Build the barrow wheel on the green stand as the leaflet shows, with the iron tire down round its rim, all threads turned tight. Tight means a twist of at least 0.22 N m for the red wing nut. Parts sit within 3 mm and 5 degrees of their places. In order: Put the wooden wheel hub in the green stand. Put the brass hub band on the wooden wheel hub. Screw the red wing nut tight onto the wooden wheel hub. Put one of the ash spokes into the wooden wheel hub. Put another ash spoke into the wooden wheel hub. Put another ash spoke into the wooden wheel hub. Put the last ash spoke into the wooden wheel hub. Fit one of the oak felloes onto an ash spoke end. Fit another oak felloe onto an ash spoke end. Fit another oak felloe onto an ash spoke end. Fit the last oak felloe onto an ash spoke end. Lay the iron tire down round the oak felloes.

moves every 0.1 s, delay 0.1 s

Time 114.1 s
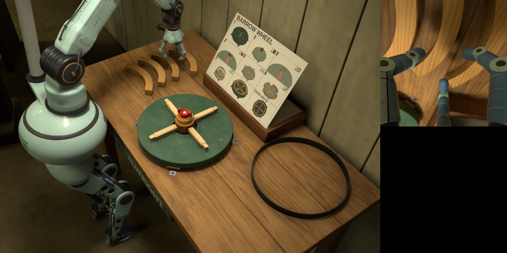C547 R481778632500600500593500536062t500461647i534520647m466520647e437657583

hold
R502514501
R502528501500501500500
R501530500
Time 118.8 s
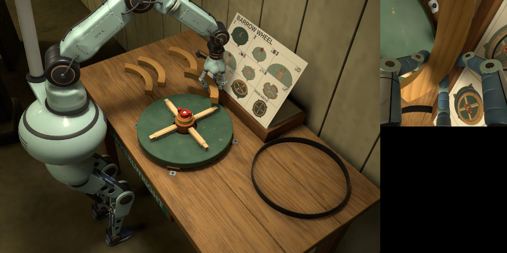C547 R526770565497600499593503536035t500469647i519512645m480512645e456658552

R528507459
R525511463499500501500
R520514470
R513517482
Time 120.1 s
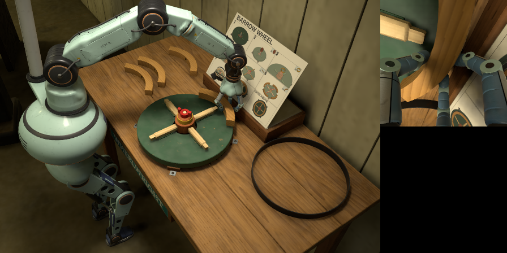C547 R539781544497600498593504537035t500469647i519512645m480512645e468672541

R494504497
R495502497
R494501496500499501500
R493500495
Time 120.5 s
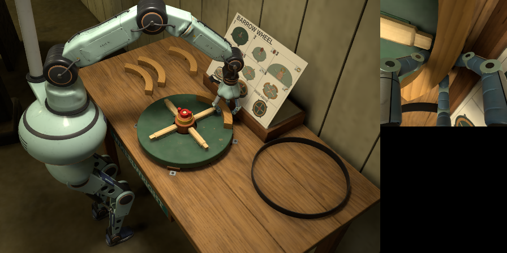C547 R537783543497600498593504537035t500469647i519512645m480512645e467671541

R491501495
R489501494
R488501493500499501500
R492500494i501485498m502492498
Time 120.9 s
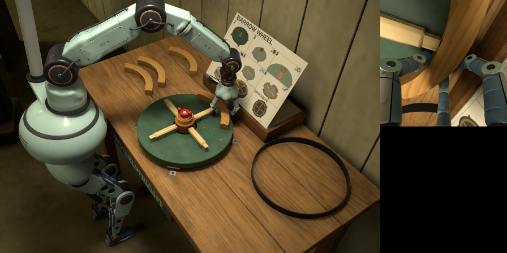C547 R534783541497600498593504537035t500472646i517517645m478513645e466669540

R497501498
hold
hold
R498502498500497500500
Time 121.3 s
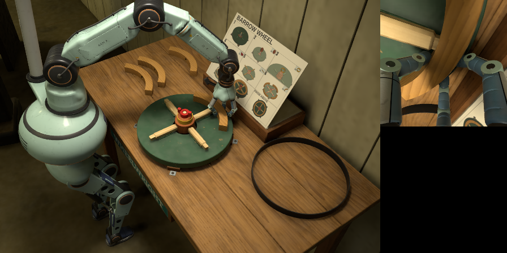C547 R533783540496600498592504538035t500471646i518515645m479513645e465667539

R498502497500494500500
hold
R499502499
hold
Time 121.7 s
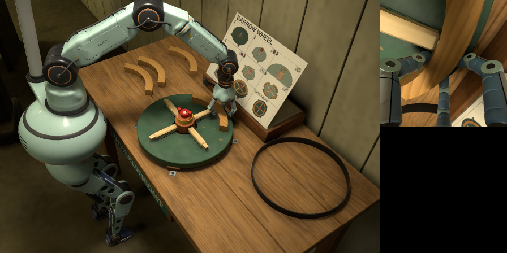C547 R532783539497600498590504543035t500471646i518515645m479513645e465667539

hold
R500503499500499500500t500507498i499495499m501496499
Rt500501500i499500500m501500500
Rt500498500i502501500m498501500
Rt500496500i504501500m496502500
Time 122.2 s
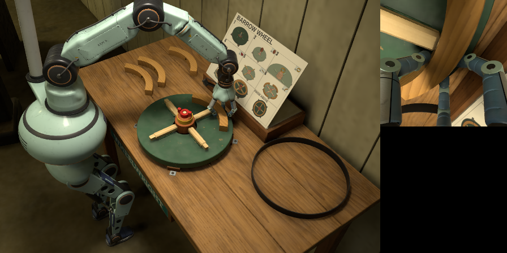C547 R532783539497600498590504544036t500470646i518516645m480513645e465667539

Rt500494500i510503501m491503501
Rt500494500i512502501m490504501
Rt500498500i513502501m493503501
Ri506500501
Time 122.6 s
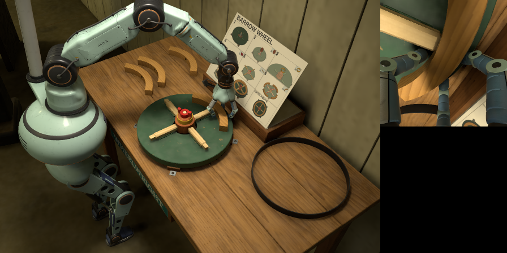C547 R532784539497600498590504544053t500463646i528519646m471517646e465667539

Ri501499500
Ri499499500
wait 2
R499489500500501496500t500497500i503501500m497502500
R497477502500502491500
